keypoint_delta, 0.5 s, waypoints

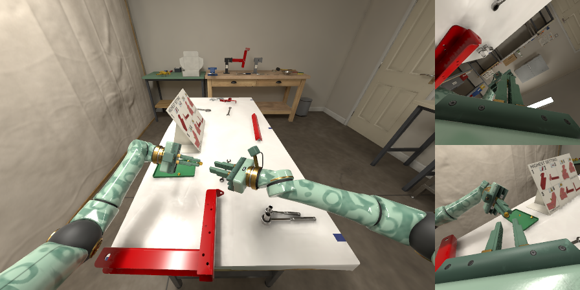R -7 351 366, -85 17 50, 50 -1 86, 22. L -78 364 404, 98 18 -9, 20 -75 63, 5. Base. Head 0 35. Camera 532, 0 57 82, 100 0 0

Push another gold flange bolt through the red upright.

R478502511507501514492501488 L500500500499504497501497503 B500500500
